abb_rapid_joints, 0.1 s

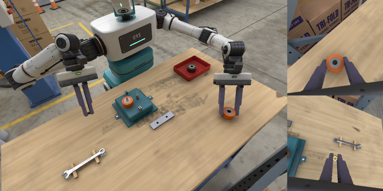R joints 116 88 -76 138 -92 108 -137, 357 -398 1019, 47 -24 -85, -5 -97 25, 12. L joints 75 24 -57 72 -110 72 -4, 676 78 911, 44 -42 -79, -69 -72 0, 50. Torso joints 262. Camera 805 -408 1488, -58 35 -74, 60 79 -10
T_ROB_R: MoveAbsJ [115.9,88.0,-76.4,137.5,-91.7,107.9,-136.6], vmax, fine, tool0;
T_ROB_R: g_MoveTo 12.1;
T_ROB_L: MoveAbsJ [74.9,24.5,-57.3,72.3,-109.9,72.4,-3.8], vmax, fine, tool0;
T_ROB_L: g_MoveTo 50.0;
Set_torso [262.4];

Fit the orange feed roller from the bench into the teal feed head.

T_ROB_R: g_MoveTo 0.1;
T_ROB_L: MoveAbsJ [75.7,24.8,-57.2,76.9,-108.9,74.8,-1.8], vmax, fine, tool0;
T_ROB_L: g_MoveTo 40.1;
